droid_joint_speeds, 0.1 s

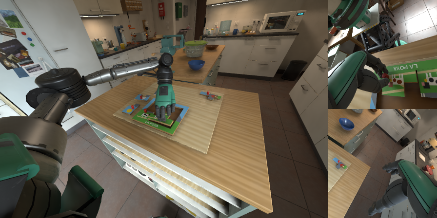R joints 142 12 -78 47 -95 102 -145, 565 -78 459, 0 0 -100, 100 0 0, 96, tips 15 -12 123, 21 106 124, 4 106 125, -13 107 122, -28 104 102. L joints 107 55 -96 89 127 -108 -115, 438 251 59, -1 0 -100, 90 43 -1, 5, tips 15 -35 124, 24 -57 126, 7 -54 125, -10 -42 57, -22 -42 52. Torso joints 201. Base. Head 31 30. Camera 156 46 380, 64 44 -63, 50 -86 -9

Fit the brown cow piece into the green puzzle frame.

[0.00, -0.01, 0.00, -0.01, 0.00, 0.00, 0.00, 0.00, 0.000, 0.000, 0.000, 0.000, 0.000, 0.000, 0.000, 0.000, 0.000, 0.000, 0.000, 0.000, 0.000, 0.000, 0.000, -0.04, 0.00, 0.00, 0.01, -0.03, 0.04, -0.01, 1.00, 0.000, 0.000, 0.000, 0.000, 0.000, 0.000, 0.000, 0.000, 0.000, 0.000, 0.000, 0.000, 0.000, 0.000, 0.000, 0.000, 0.000, 0.000, 0.00, 0.00, 0.00]
